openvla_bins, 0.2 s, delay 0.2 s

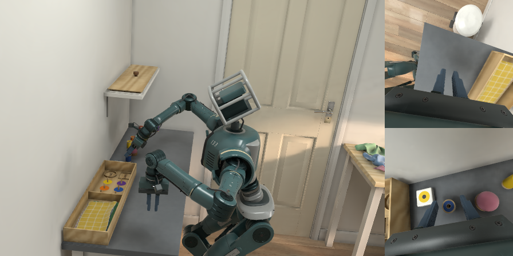R -353 134 2099, -64 70 31, 6 -36 93, 53. L -154 307 1483, -9 93 36, -100 -7 -6, 17. Base. Camera 1752, 9 -93 -36

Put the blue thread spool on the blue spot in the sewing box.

127 134 130 128 128 128 123 128 128 128 128 128 128 39 128 128 128
